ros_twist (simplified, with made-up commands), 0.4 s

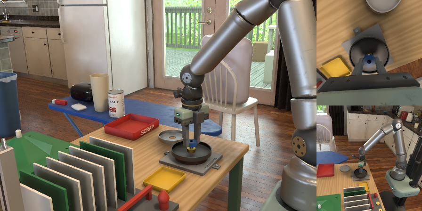R 425 -69 72, 0 0 -100, -38 -93 0, 34. Base. Camera -58 817 533, 54 -78 -32, -83 -56 -2

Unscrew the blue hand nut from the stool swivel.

twist: {linear: {x: 0.000, y: 0.000, z: 0.000}, angular: {x: 0.00, y: 0.00, z: 0.01}}
gripper: {position: 0.048}
cmd_vel: {linear: {x: 0.000, y: 0.000}, angular: {z: 0.000}}
